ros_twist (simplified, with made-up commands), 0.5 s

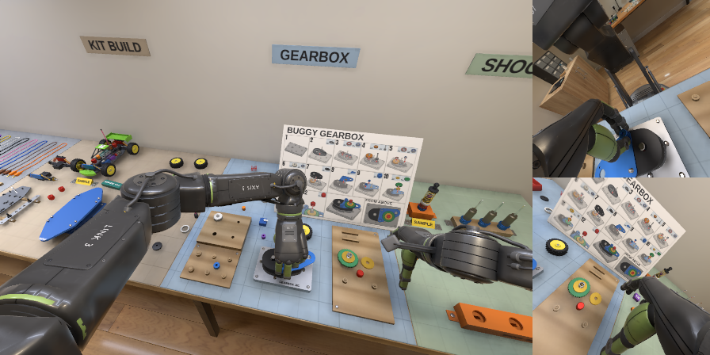R 458 -232 112, -1 -1 -100, 100 0 -1, 96, tips 15 -13 123, 24 105 124, 6 106 125, -10 40 66, -21 39 59. L 415 40 64, 0 -1 -100, 98 20 0, 9, tips 16 -36 123, 24 -59 125, 6 -60 124, -10 -42 56, -22 -42 51. Base. Camera 106 16 626, 74 16 -65, 21 -98 0

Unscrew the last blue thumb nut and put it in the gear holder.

right_twist: {linear: {x: 0.000, y: 0.002, z: 0.001}, angular: {x: 0.00, y: 0.00, z: 0.00}}
right_gripper: {position: 0.096}
right_thumb: {thumb_x: 0.000, thumb_y: 0.000, thumb_z: 0.000}
right_index: {index_x: 0.000, index_y: 0.000, index_z: 0.000}
right_middle: {middle_x: 0.000, middle_y: 0.000, middle_z: 0.000}
right_ring: {ring_x: 0.000, ring_y: 0.000, ring_z: 0.000}
right_little: {little_x: 0.000, little_y: 0.000, little_z: 0.000}
left_twist: {linear: {x: -0.005, y: 0.004, z: 0.002}, angular: {x: -0.02, y: 0.02, z: 1.94}}
left_gripper: {position: 0.000}
left_thumb: {thumb_x: 0.000, thumb_y: 0.000, thumb_z: 0.000}
left_index: {index_x: 0.001, index_y: 0.004, index_z: -0.002}
left_middle: {middle_x: 0.000, middle_y: -0.001, middle_z: 0.002}
left_ring: {ring_x: 0.000, ring_y: 0.000, ring_z: 0.000}
left_little: {little_x: 0.000, little_y: 0.000, little_z: 0.000}
cmd_vel: {linear: {x: 0.000, y: 0.000}, angular: {z: 0.000}}
